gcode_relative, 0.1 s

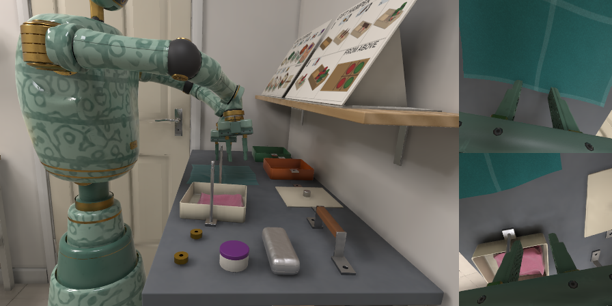R 503 -19 117, 14 -22 -97, 99 10 12, 40. L 435 280 41, 0 -1 -100, -99 -11 0, 40. Base. Camera 512 -920 335, -4 97 -22, 100 5 4

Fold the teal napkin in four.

T1 G91 G1 X-9.9 Y15.3 Z-3.3 A0.4 B1.5 C0.2 S39.7
T2 G91 G1 X0.0 Y0.3 Z-0.6
